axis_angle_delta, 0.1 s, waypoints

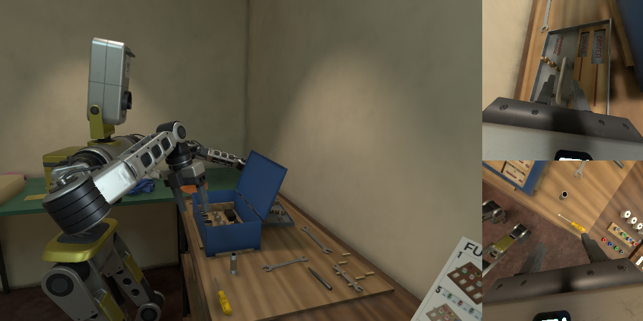R 364 -240 255, 26 0 -97, 83 -50 23, 70. L 630 320 81, 42 -64 -64, -87 -6 -50, 30. Base. Camera 445 -959 549, 6 97 -22, 100 -6 2

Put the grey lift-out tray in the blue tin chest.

right position: 0.0 0.0 0.0; rotation: 0.29 0.12 -0.95 0.3
left position: 1.1 -1.5 -1.5; rotation: 0.68 -0.73 0.08 0.4
